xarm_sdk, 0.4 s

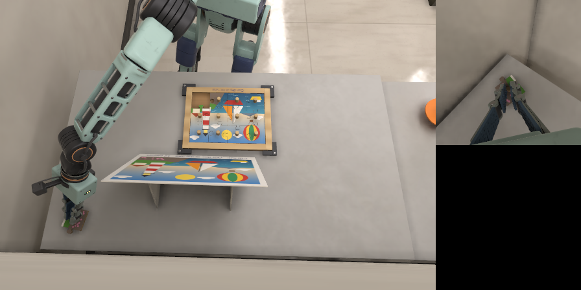R 835 -100 35, 55 -15 -82, -26 -97 0, 10. Base. Camera 775 331 895, -32 -15 -94, -39 92 -1
arm.set_servo_cartesian([835.0, -100.5, 34.9, -180.0, -34.9, -14.9])
arm.set_gripper_position(64)
base.move(0.0, 0.0, 0.0)

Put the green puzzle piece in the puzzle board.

arm.set_servo_cartesian([831.8, -100.4, 56.2, -180.0, -35.0, -14.4])
arm.set_gripper_position(0)
base.move(0.0, 0.2, 0.0)
